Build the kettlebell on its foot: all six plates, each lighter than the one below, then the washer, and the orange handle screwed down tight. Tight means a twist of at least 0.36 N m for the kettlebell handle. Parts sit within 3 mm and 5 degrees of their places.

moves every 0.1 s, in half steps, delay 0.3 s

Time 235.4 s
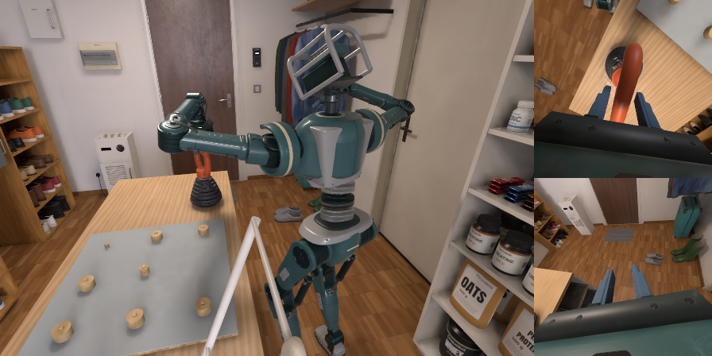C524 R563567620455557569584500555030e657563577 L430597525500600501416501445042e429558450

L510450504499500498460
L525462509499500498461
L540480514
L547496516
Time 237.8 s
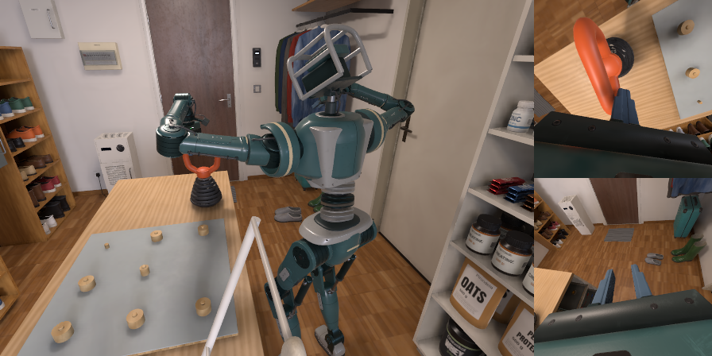C524 R562567620455557569584500555030e657563577 L418597523500600501464501407000e430558450

L598500513501460502500
L595498468502462499500
L564498427501460497500
L522498405499460498500
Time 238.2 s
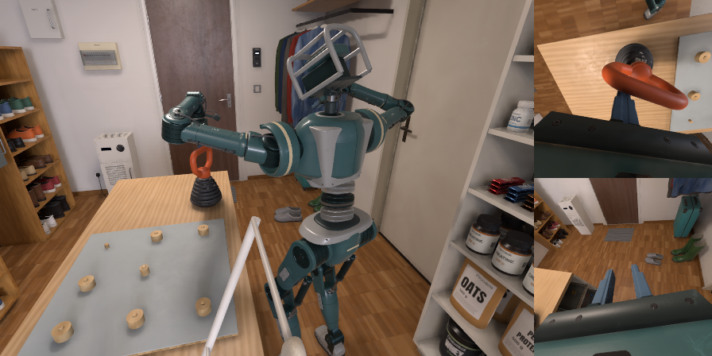C524 R562567620455557569584500555030e657563577 L432597535499600500492500400000e430554460

L475500405499460498500
L435500425500460500500
L408502470497460499500
L400504514497460499500e497492519
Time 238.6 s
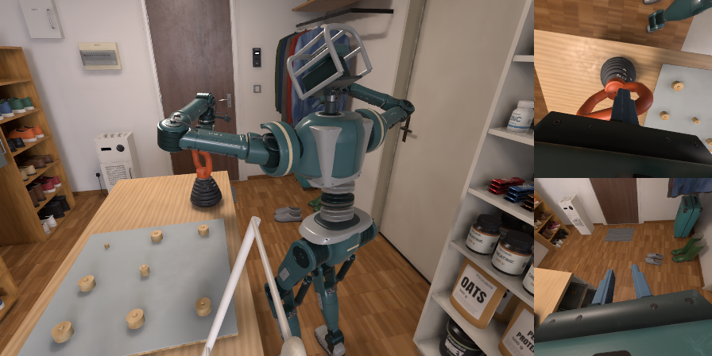C524 R562567620455557568583500555030e657563577 L437597518499600501520501402000e430559445

L422504559498460501500e490472562
L458500588499460503500e491464585
L507502598499460503500
L551502585501460502500
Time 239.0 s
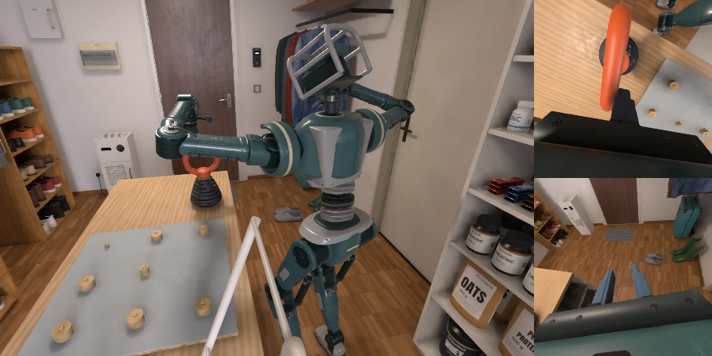C524 R562567620455557569584500555030e657563577 L420597519500600500547500412000e430558446

L586500548503460501500
L598498504500460500500
L585498453500460500500
L558498419499460498500
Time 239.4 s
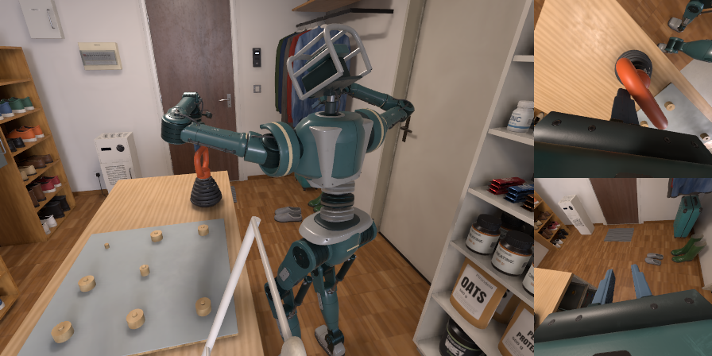C524 R562567620455557568584500555030e657563577 L428598536499600500571501429000e430553461

L508500402502460499500
L464502409500460500500
L425502435497458499500e509522442
L404502476499458498500
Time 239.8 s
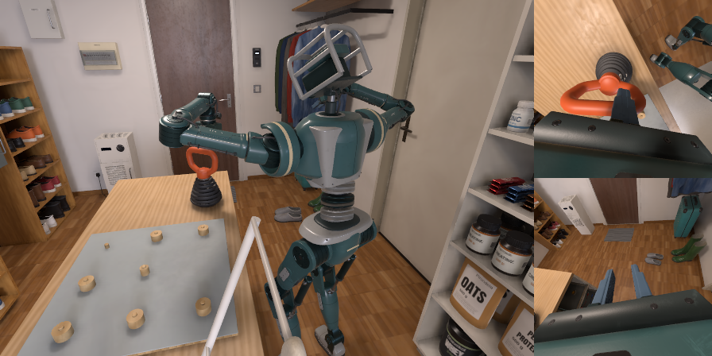C524 R563567620455557568583500555030e657563577 L440597525499600500586501449000e430555453

L408502528499460498500
L425504566498460501500
L471502594499460503500
L516500599499460503500
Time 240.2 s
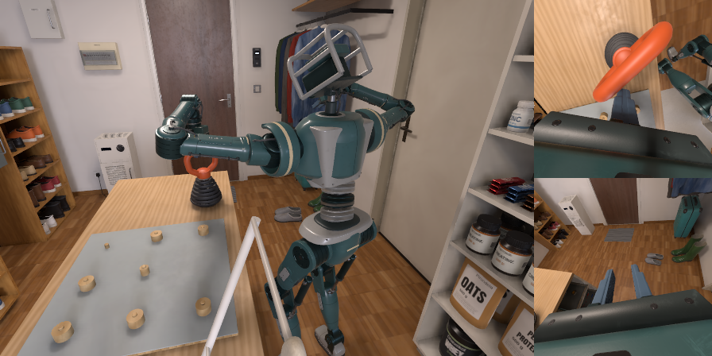C524 R563567620455557569583500555030e657563577 L425598515500600500597500476000e431560441

L561500577500460500500e503470566
L588500538500460500500
L596500487500460500500
L582498446500460500500
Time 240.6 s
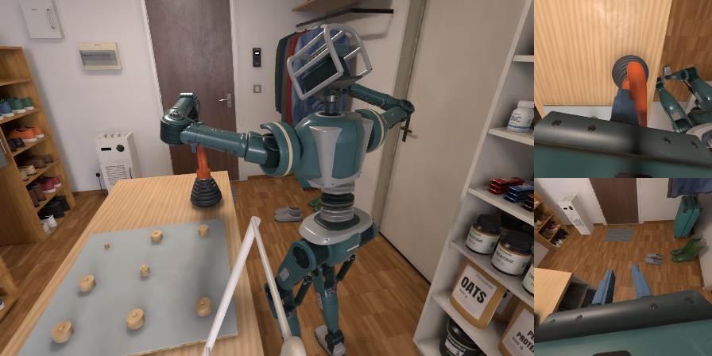C524 R562567620455557568584500555030e657563577 L424598534500600499600500508000e430553460

L543500414500460500500
L502500398500460500500
L453500413499460498500
L419502442499460498500
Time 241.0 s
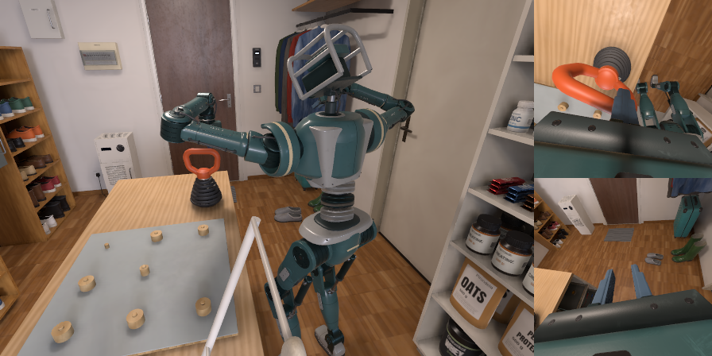C524 R562567620455557568583500555030e657563577 L439598526499600499593501536000e430554452

L410502480497460499500
L425502511498460501500e497490519
L447500530498460501500e496478532
L465500531499462503500
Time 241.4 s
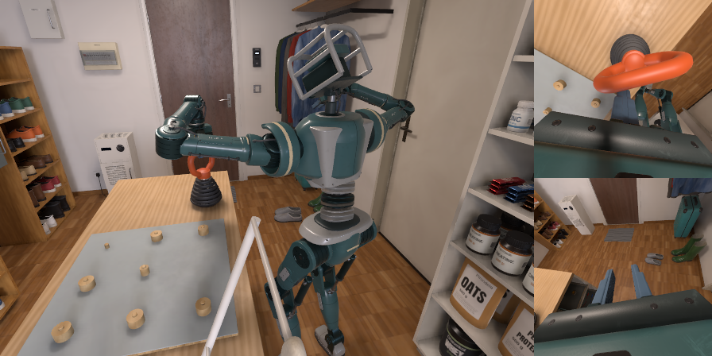C524 R562567620455557569583500555030e657563577 L426598514501600500579500561000e431560441

L482500520499476503500
hold
hold
hold
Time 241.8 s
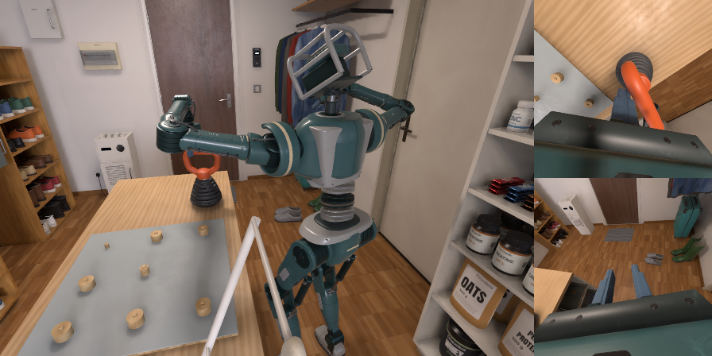C524 R562567620455557569584500555030e657563577 L419598519500600499561501579000e431556447

L499486498502490499500
L501470497500478500500
L503460497500472500500
L505458496500470500540
L506468500500474500540
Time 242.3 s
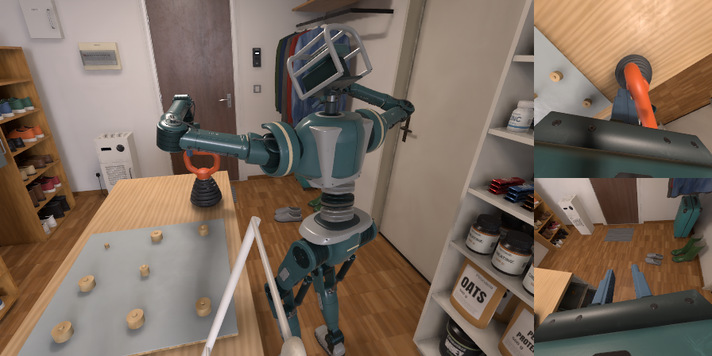C524 R562567620455557568584500555030e657563577 L418596519500600499557501582000e431556447

L510478504500476500540
L518488512500474500540
L526494517499470498540
L532496522499466498500
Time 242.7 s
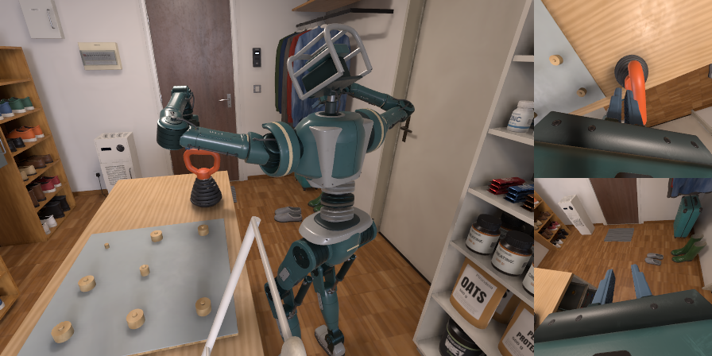C524 R562567620455557569584500555030e657563577 L420589519500600499540501592016e431553447

L532496522498464501500
L530496520500468500500
L524498516500476500500e504484509
L514500507500486500500
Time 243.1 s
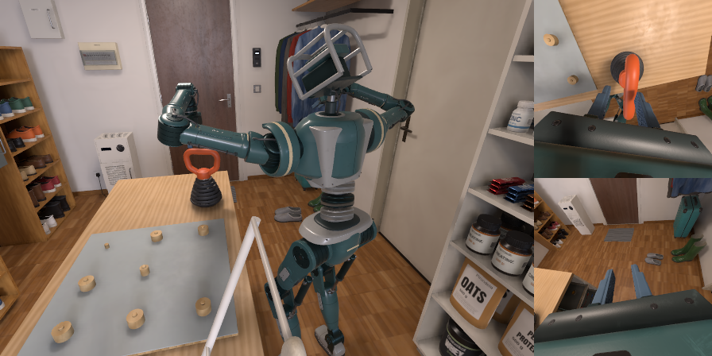C524 R562567620455557569584500555030e657563577 L425587522501600499518501598052e431551450

hold
L500500500
hold
L500502500
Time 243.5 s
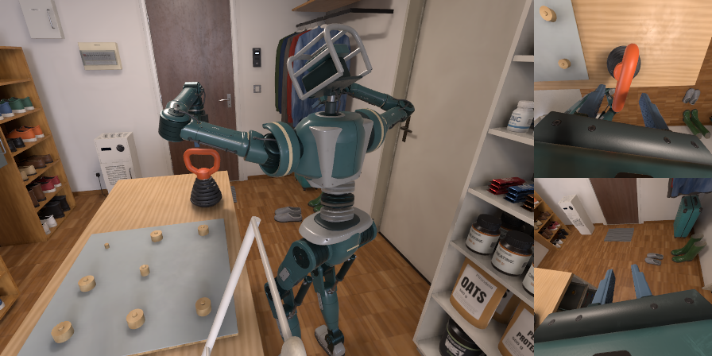C524 R562567620455557568584500555030e657563577 L429587525500600499503501600060e432549452

L500516500
L500534500500502500500
L500544500500504500500
L500544500502504499500
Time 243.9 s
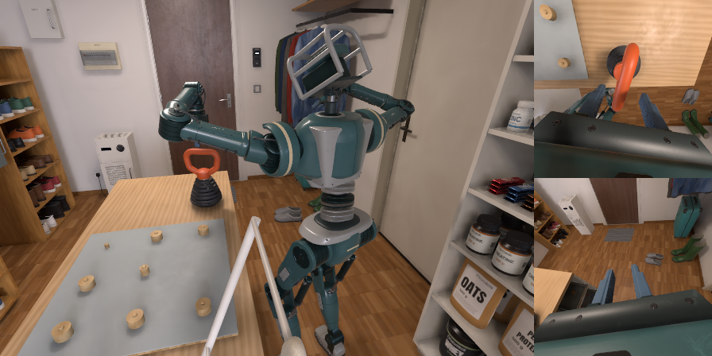C524 R562567620455557569584500555030e657563577 L429587525500600499503501600060e432549452

L500542500
L500538500502502499500
L500524500501502502500
hold
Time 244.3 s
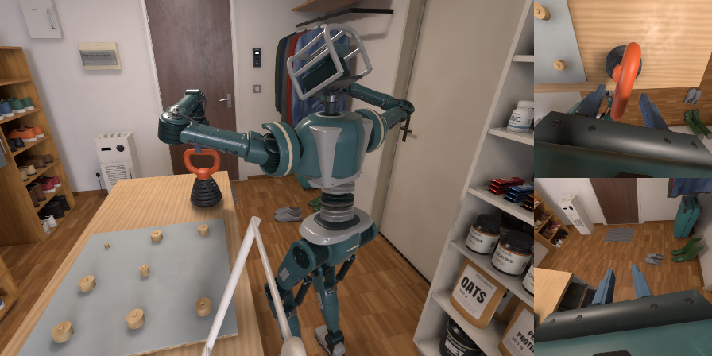C524 R562567620455557568584500555030e657563577 L429596525501600500505500600060e431553450

hold
L500500500500500500460
L500500500500500500460
L500500500500500500460
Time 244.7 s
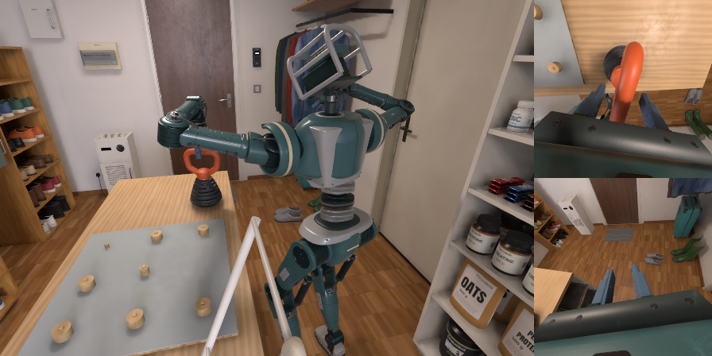C524 R562567620455557569584500555030e657563577 L429600525500600500506500600060e430554450

L500500500500500500461
hold
hold
hold
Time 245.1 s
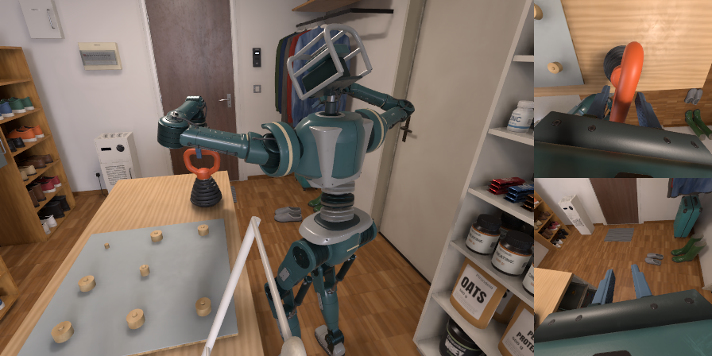C524 R562567620455557569584500555030e657563577 L429600525500600500506500600036e430554450

hold
L500500500500506500500
L500500500500540500500
L500500500500578500500
L500500500500598500500e499502503
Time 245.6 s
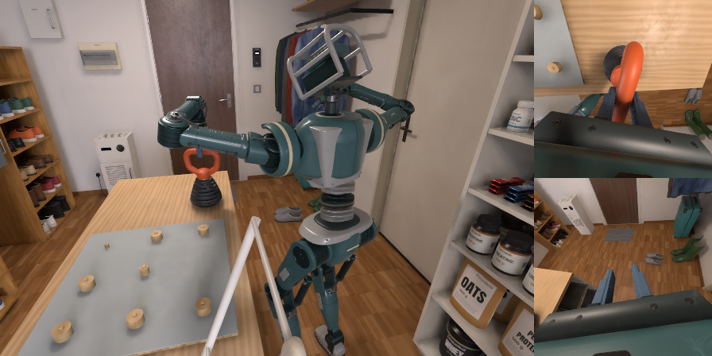C524 R562567620455557569584500555030e657563577 L429600525500600501506499600025e430554450

L500500500500602500500
L500500500500602500500
L500500500500600500500
L500500500502588499500e500500500
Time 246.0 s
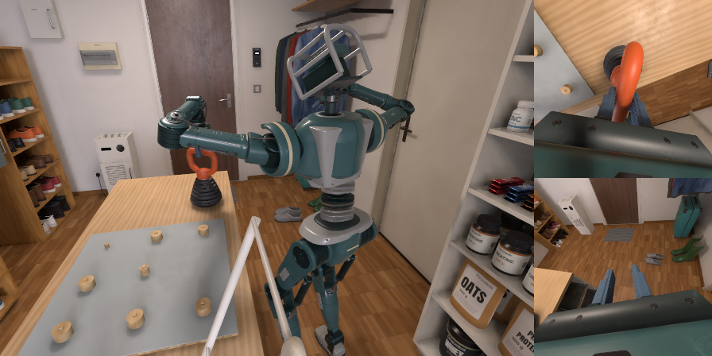C524 R562567620455557569584500555030e657563577 L429600525500600500558500582025e430555450

L500500500502574499500
L500500500502562499500
L500500500502556499500
L500500500502548499500
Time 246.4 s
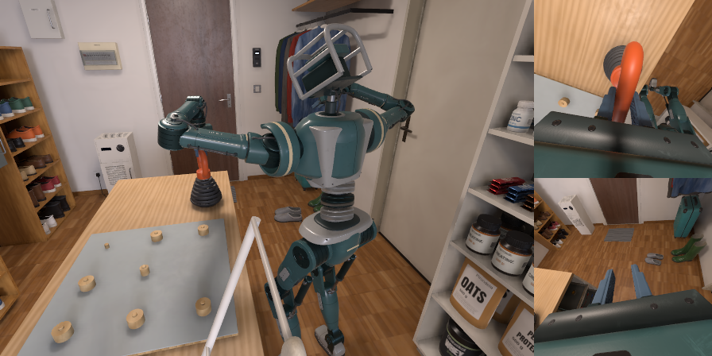C524 R563567620455557569584500555030e657563577 L429600525500600499596500528025e430556451

L499500498502540499500
L499500498502526499500
hold
hold
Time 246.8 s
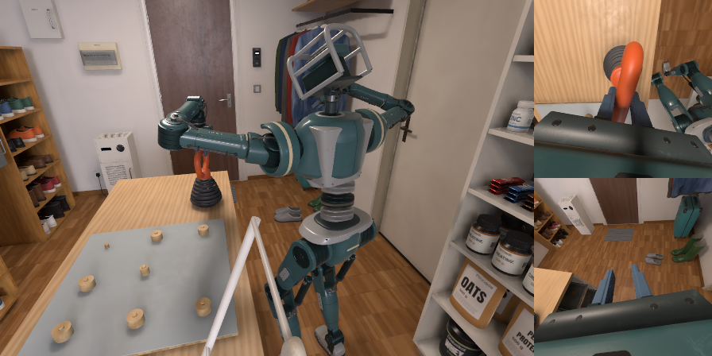C524 R562567620455557568584500555030e657563577 L429600525500600499600500491025e430556451

L500500500500504500530
hold
hold
hold
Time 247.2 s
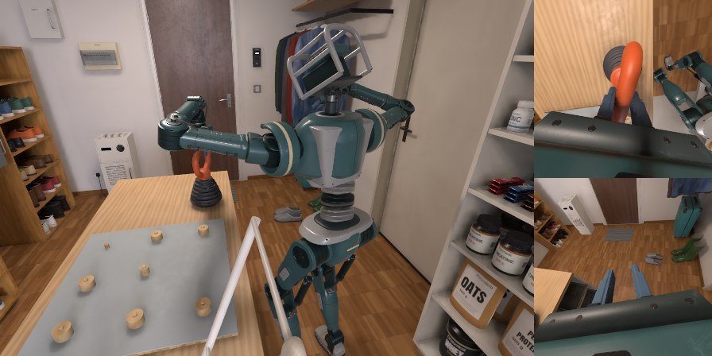C524 R563567620455557568584500555030e657563577 L429600525500600500599500485025e430557451

hold
hold
L500496500
L500474500
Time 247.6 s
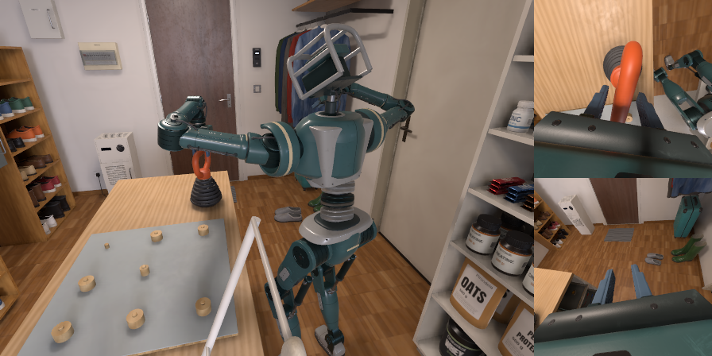C524 R562567620455557569584500555030e657563577 L429600525500600499599500484055e430557451

L502448499
L512440491e506476500
L524446480
L544462465
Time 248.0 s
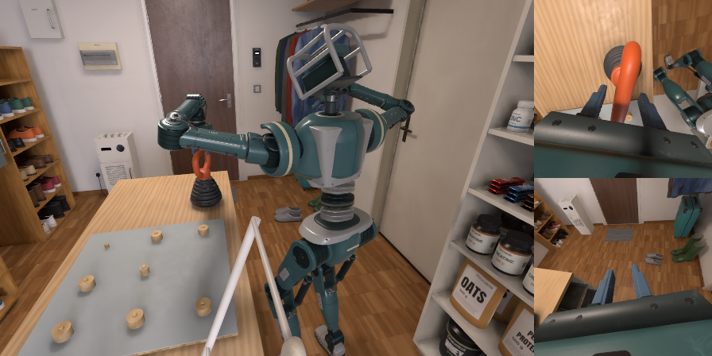C524 R562567620455557569584500555030e657563577 L429597525500600500599500483055e430556451

L560478450
L573488441
L577490439
L567494447499500498500
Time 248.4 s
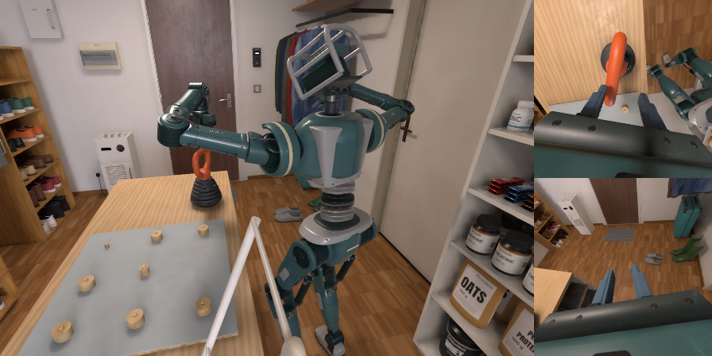C524 R562567620455557568584500555030e657563577 L438587518499600500599501483055e431554446

L550496458
L527498476
hold
hold
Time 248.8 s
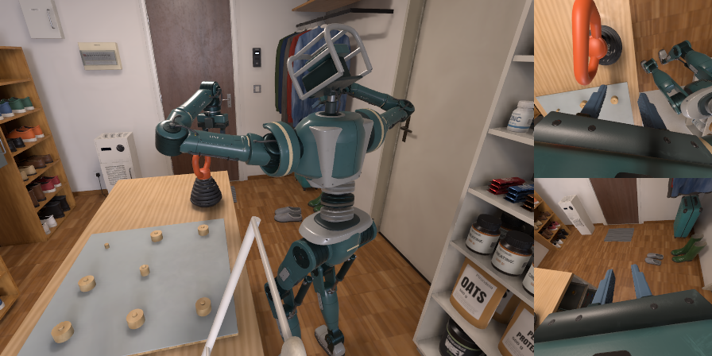C524 R562567620455557568583500555030e657563577 L451585507499600500599501483055e433557439

hold
hold
hold
hold
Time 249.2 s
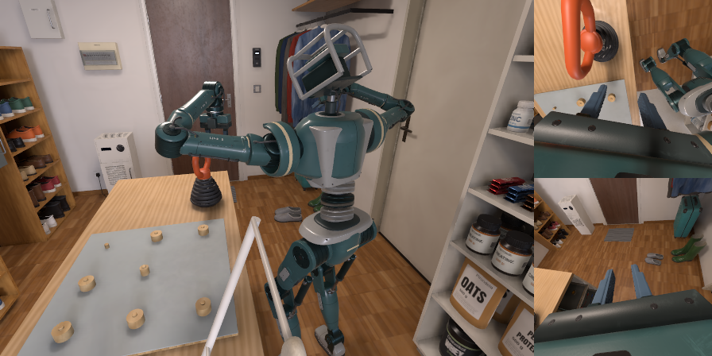C524 R562567620455557569584500555030e657563577 L452585506500600500599500483055e433557438

hold
hold
hold
hold
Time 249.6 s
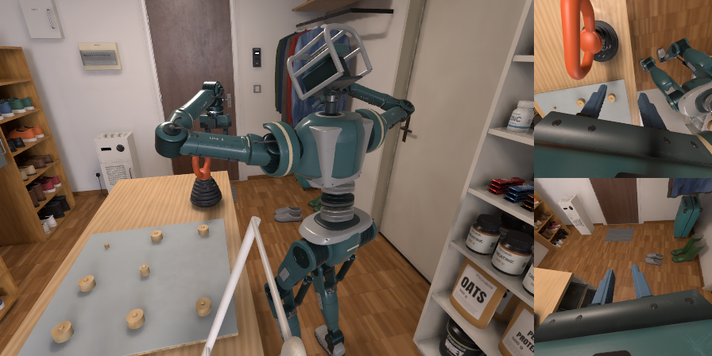C524 R562567620455557569584500555030e657563577 L452585506500600499599500483055e433557438

hold
hold
hold
hold
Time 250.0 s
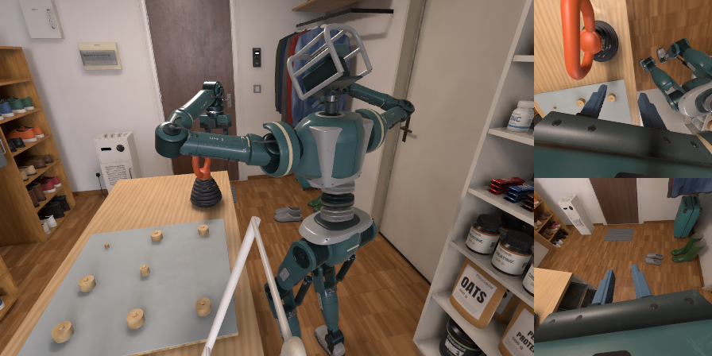C524 R562567620455557569584500555030e657563577 L452585506500600499599500483055e433557438

done
